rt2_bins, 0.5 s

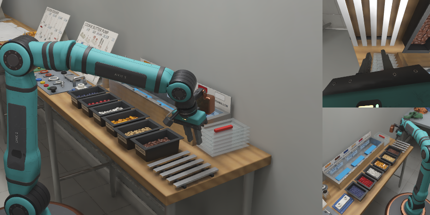R 669 210 105, 11 28 -95, -96 26 -3, 28. Camera 1153 -1058 782, -40 83 -38, 90 43 -1

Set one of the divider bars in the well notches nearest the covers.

0 154 70 95 137 130 94 189
